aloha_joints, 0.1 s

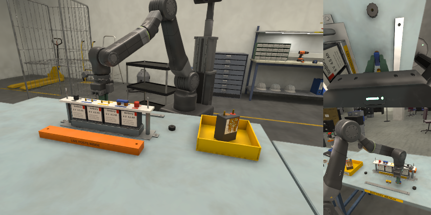R joints 5 39 78 0 63 -118, 584 -110 36, 0 0 -100, -92 -39 0, 14. Torso joints 375. Base. Camera 1039 566 321, -75 -58 -33, -62 78 3
[0.084, 0.683, 1.365, -0.001, 1.091, -2.059, 0.12, 0.375, 0.000, 0.000, 0.000]

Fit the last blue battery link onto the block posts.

[0.080, 0.633, 1.307, -0.001, 1.199, -2.055, 0.00, 0.375, 0.000, 0.000, 0.000]
